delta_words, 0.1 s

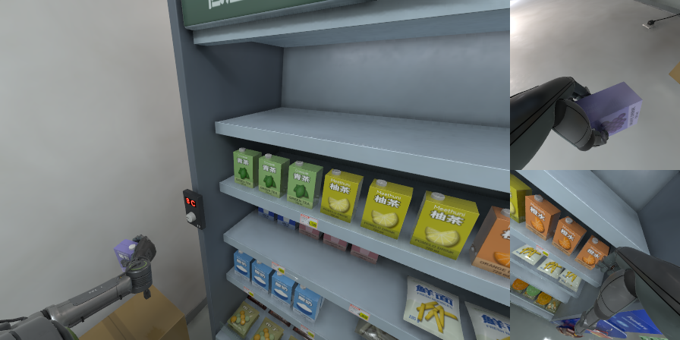R 667 244 60, 0 100 0, 59 0 81, 114, tips 18 -13 147, 25 124 148, 5 125 149, -15 125 145, -33 123 122. L -509 682 676, -87 35 36, -38 0 -92, 52, tips 20 -21 148, 25 -91 149, 5 -91 149, -15 -90 144, -33 -89 130. Camera 1682, 0 40 91, 100 0 0

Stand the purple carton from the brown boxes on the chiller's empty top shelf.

R near 1 tipaway 0 L right 28 up 81 near 6 ccw 1 close 15t494477495i499514498m499507499r500501500l501502500
